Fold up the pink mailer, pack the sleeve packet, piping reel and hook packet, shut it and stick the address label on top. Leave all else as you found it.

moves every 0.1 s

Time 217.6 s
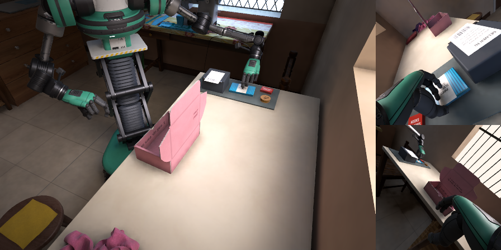C541 R412645428526597500597474499060t515509625i524584626m506585626r490541567l478540560e335631491 L578668518500600499539501592029t515486626i524429625m506455622r490459557l478459552e521609582

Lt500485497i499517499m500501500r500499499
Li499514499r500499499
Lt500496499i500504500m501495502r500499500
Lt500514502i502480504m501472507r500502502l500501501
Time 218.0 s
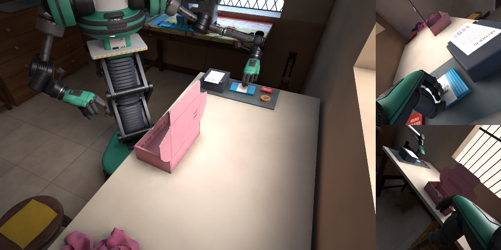C541 R412645428526597500597474499060t515509625i524584626m506585626r490541567l478540560e335631491 L578668519500600500539500592010t515475623i523445624m506455623r490458556l478458551e521609582

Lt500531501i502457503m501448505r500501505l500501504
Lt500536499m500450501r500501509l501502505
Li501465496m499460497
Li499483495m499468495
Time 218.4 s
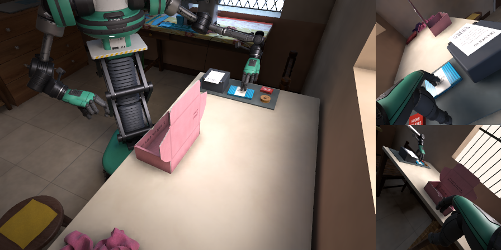C541 R412645428526597500597474499060t515509625i524584626m506585626r490541567l478540560e335631491 L578668519500600499539501592092t515510624i525401626m506405626r490459565l479460556e521609582

Li499492497m499475494l500500502
Li499499500
L500496500m500495498l500500502
L500488500m500509503l500500502
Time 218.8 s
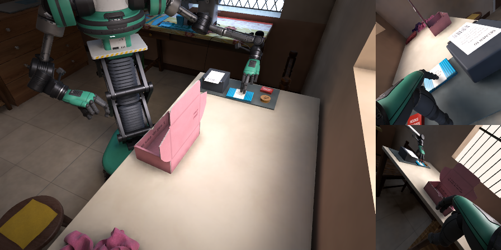C541 R412645428526597500597474499060t515509625i524584626m506585626r490541567l478540560e335631491 L578668519500600499539501592096t515513623i524394624m506381621r490459566l478460558e521609582

L500480500m501512504
L500475500m501510504e504490508
L500471500
L499466500m500502501
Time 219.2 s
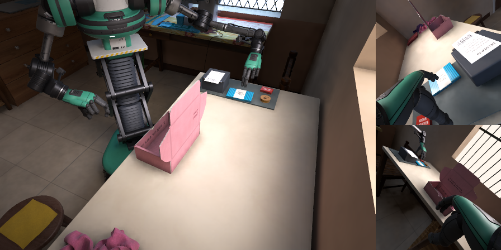C541 R412645428526597500597474499060t515509625i524584626m506585626r490541567l478540560e335631491 L579658519500600500539500592096t515513623i524394624m507393625r490459566l478460559e522606585

L499471500
L500485500
L500497500
hold
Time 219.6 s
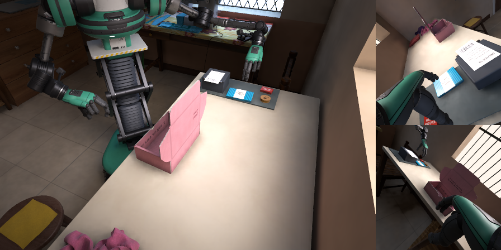C541 R412645428526597500597474499060t515509625i524584626m506585626r490541567l478540560e335631491 L578651519500600500539500592096t515513623i524394624m506393625r490459566l478460559e523603587

hold
L493511486500499500500
L485523472
L482528466500498500500
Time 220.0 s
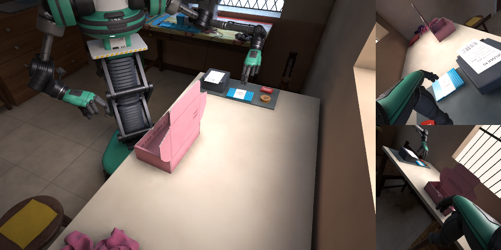C541 R412645428526597500597474499060t515509625i524584626m506585626r490541567l478540560e335631491 L575656513500600500538500592096t515513623i524394624m506393625r490459566l478460559e522606584

L483527467
L486526473499499500500
L490524482499499500500
L495524492
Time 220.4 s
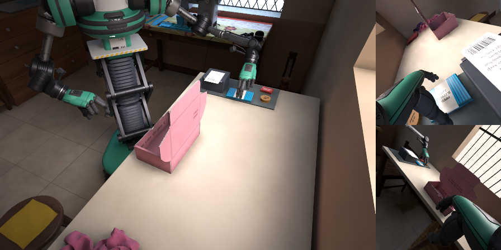C541 R412645428526597500597474499060t515509625i524584626m506585626r490541567l478540560e335631491 L569667502500600500536500593096t515513623i524394624m506393625r490459566l478460559e520612579

L499522497
L500513500
L500504500
hold
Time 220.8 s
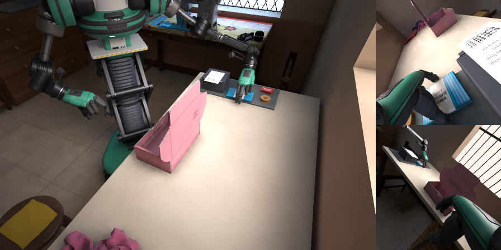C541 R412645428526597500597474499060t515509625i524584626m506585626r490541567l478540560e335631491 L569673501500600500536500593096t515513623i524394624m506393625r490459566l478460559e519614577

Lt500498501
Lt500496501i500502501m500503500
L500500501t500495501i500504501m500502500
L500498501t500489503i500507502m500506500r500500498l501500498
Lt500484504i500509501m500508500r500500497
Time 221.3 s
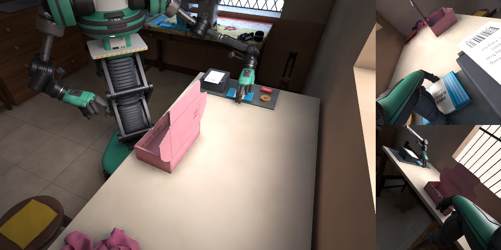C541 R412645428526597500597474499060t515509625i524584626m506585626r490541567l478540560e335631491 L569673501500600500536500593096t515510623i523402627m506397625r490459565l478460559e519613577

Lt500483504i500507501m500508501l501500497
Lt500488502i500503499r500500497
Lt500491502i500501499m500501500r500500497l500500498
Li500503499l500500498
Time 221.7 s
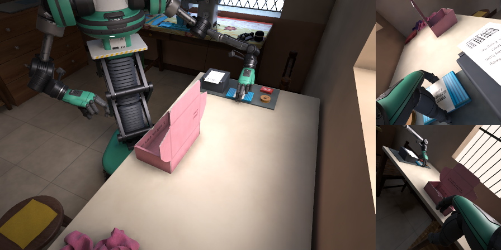C541 R412645428526597500597474499060t515509625i524584626m506585626r490541567l478540560e335631491 L569672501500600500536500593084t515504625i523405627m506404626r490459562l479460556e519613577

Lt501491502i500505500m500502500r500500497l500500498
Lt501490501i500506500m500504500l500499498
Lt501489502i499506501r500499497l500499498
Lt501488502i499507501m500504500l500499498
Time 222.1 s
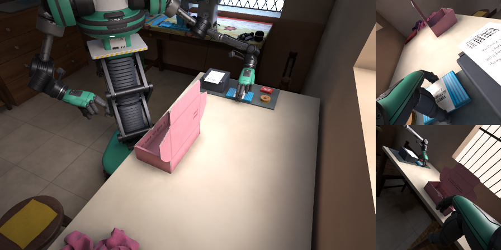C541 R412645428526597500597474499060t515509625i524584626m506585626r490541567l478540560e335631491 L569672501500600500536500593083t515503625i524406626m506405626r490459558l479460553e519613577

Lt501487501m500504500
Li500507500r499499499l500499499
Lr499499499l500499499
L500500500t501487501i500507500m500504500
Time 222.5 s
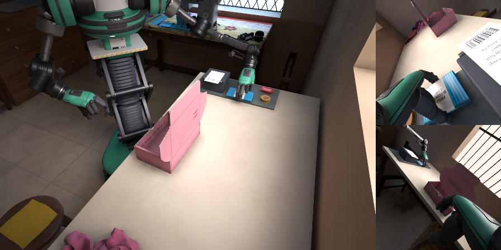C541 R412645428526597500597474499060t515509625i524584626m506585626r490541567l478540560e335631491 L569672501500600500536500593082t515503625i524407626m506406626r490458557l478458551e519613577

L500494500t501486501i499508500m500505500r500499499
L500485497
L499474484500499500500
L496466470500498500500
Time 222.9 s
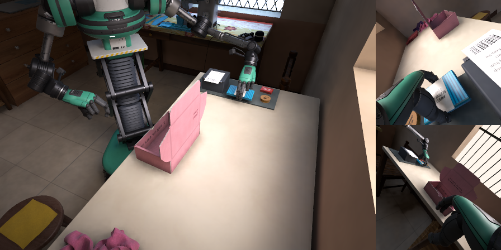C541 R412645428526597500597474499060t515509625i524584626m506585626r490541567l478540560e335631491 L569666498500600500536500593081t515502625i523406625m506406626r490457556l478458551e521612577

L490463464500497500500
L483465466500495500500
L471471473499491500500
L460478481499486500500
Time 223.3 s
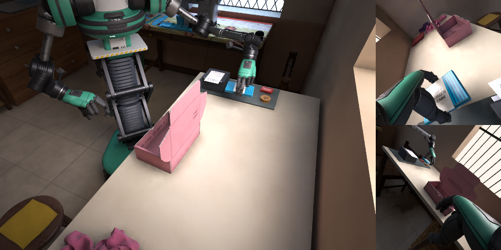C541 R412645428526597501597474499060t515509625i524584626m506585626r490541567l478540560e335631491 L561652484500600500528500596081t515502625i523406625m506405626r490457556l478458551e522611574

L452484487499484500500
L450486489499485500500
L449487490500485501500
L449488490500485501500
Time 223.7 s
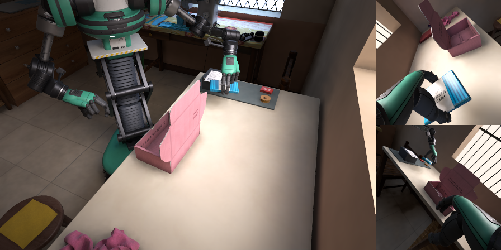C541 R412645428526597500597474499060t515509625i524584626m506585626r490541567l478540560e335631491 L540646480501600500505500600081t515502625i523406625m506405626r490457556l478458551e518614582

L449489488500485501500
L450491484499485501500
L453494480500484501500
L456497475500483501500t500488501i500510501
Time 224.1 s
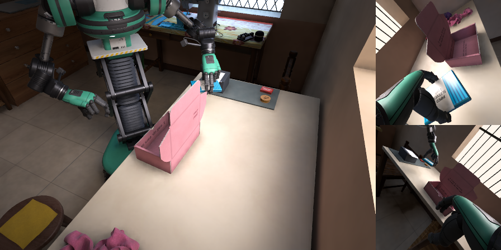C541 R412645428526597500597474499060t515509625i524584626m506585626r490541567l478540560e335631491 L519642474500600500483500598081t515502625i523406625m506405626r490457556l478458551e514619578

L460500470500482500500
L462502466500482500500
L464504463499482500500
L465506462499482500500
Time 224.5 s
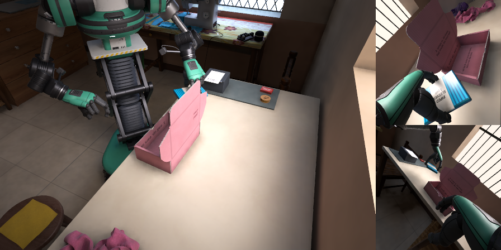C541 R412645428526597500597474499060t515509625i524584626m506585626r490541567l478540560e335631491 L502643460499600500457500590081t515502625i524407626m507406626r490457556l478458551e507627560

L465506461500482500500
L465505461500482500500
L468505460499482500500
L473505458499482499500e474492451
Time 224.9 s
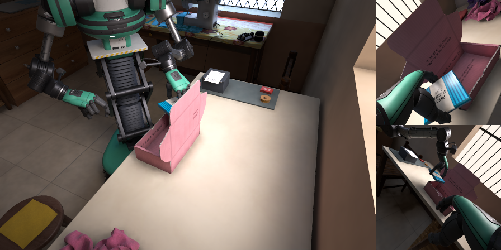C541 R412645428526597500597474499060t515509625i524584626m506585626r490541567l478540560e335631491 L487645443499600500434500576081t515502625i524407626m507406626r490457556l478458551e493630538

L481504454500482500500e487479448
L490503450500482500500e489472448
L498503448499483500500e480470450
L502502451499485500500
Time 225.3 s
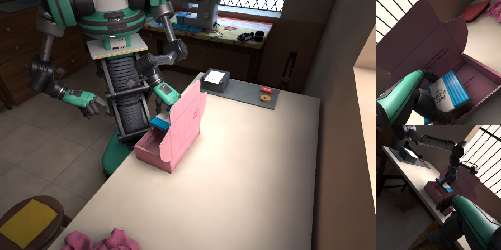C541 R412645428526597500597474499060t515509625i524584626m506585626r490541567l478540560e335631491 L481647422500600500417500556081t515502625i524407626m507406626r490457556l478458551e486619516

L502501470499490500500
Lt502488501i499509501
hold
hold
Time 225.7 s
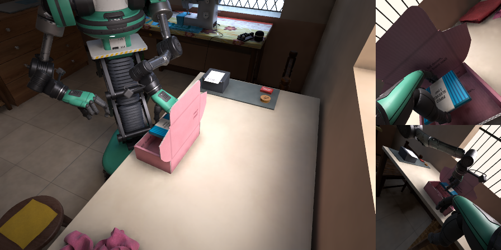C541 R412645428526597500597474499060t515509625i524584626m506585626r490541567l478540560e335631491 L481647414500600500412500548081t516502625i524407626m507406626r490457556l478458551e481614509

hold
hold
L499515502
L499531504500501500500
